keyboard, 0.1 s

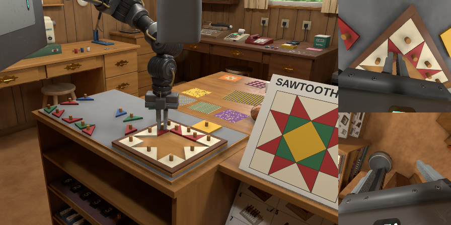R 3 16 223, 0 100 0, 3 0 -100, 110. L -23 468 1046, 0 100 0, 99 0 -12, 10. Base. Camera 1318, 0 37 93, 100 0 0

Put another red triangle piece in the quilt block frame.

L> z14
